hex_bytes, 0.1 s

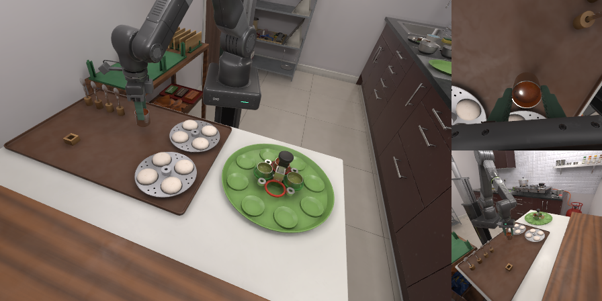R -238 458 664, -1 100 0, -12 0 99, 45. Base. Camera 552, 7 67 74, 100 -10 0

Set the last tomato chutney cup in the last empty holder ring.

72072B7DE819807760A2D800800800
